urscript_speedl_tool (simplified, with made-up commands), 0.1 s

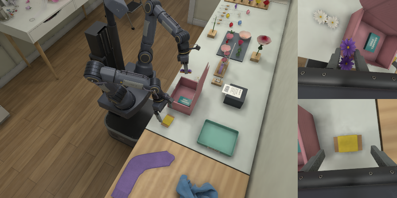R 55 1040 650, 27 95 -17, -54 0 -84, 109. L 204 987 941, 16 92 -35, -17 -33 -93, 31. Base. Camera 1117, -3 81 59, 100 4 0

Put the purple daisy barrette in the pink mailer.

right: speedl(in_tool([0.004, -0.004, 0.003, 0.00, 0.00, 0.00]), a=5)
right: rq_move(2)
left: speedl(in_tool([0.051, 0.142, 0.077, 0.43, -0.30, 0.69]), a=5)
left: rq_move(191)
set_base([0.000, 0.000, 0.00])
